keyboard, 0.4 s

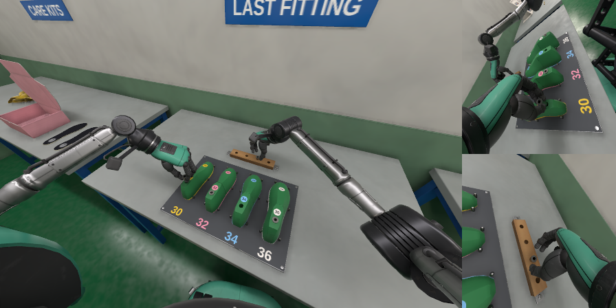R 109 457 475, -2 100 -1, -36 0 93, 38, tips 15 21 124, 24 73 126, 7 73 125, -10 40 66, -21 39 60. L -159 406 314, 6 100 3, -100 6 6, 3, tips 15 -36 124, 24 -55 125, 6 -55 125, -10 -43 57, -22 -41 51. Base. Camera 1356, -1 69 72, 100 1 0

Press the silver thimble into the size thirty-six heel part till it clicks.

L> f10 s1 x3
